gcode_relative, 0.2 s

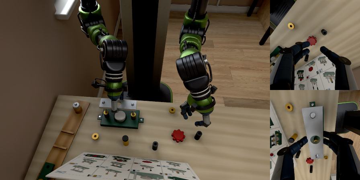R 409 -73 882, -2 0 -100, -100 -1 2, 36, tips 0 -26 145, 12 27 147, -12 27 147. L 458 219 897, 0 0 -100, 71 70 0, 28, tips 0 23 145, 12 -22 146, -12 -22 147. Base. Camera 817 53 1542, -59 -8 -80, -10 99 -2

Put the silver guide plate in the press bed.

T1 G91 G1 X-0.2 Y0.3 Z-24.4 A0.0 B0.0 C0.0 S20.9
